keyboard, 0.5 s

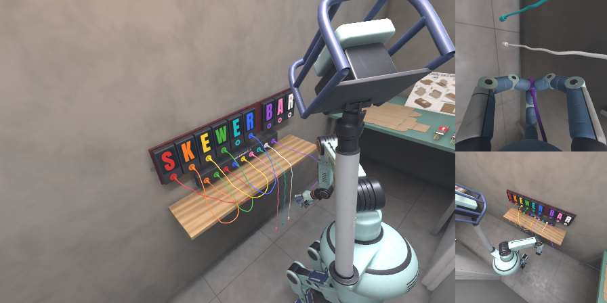R 377 1183 1037, -50 77 41, -12 -53 84, 7, tips 0 -10 131, 10 6 131, -10 6 132. Base. Camera 1661, -6 56 83, 99 10 0

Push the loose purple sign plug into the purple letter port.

> r117 s29 k7 e12 j15 z7 thumb 0 3 -3 index 0 -3 0 middle 0 -2 1
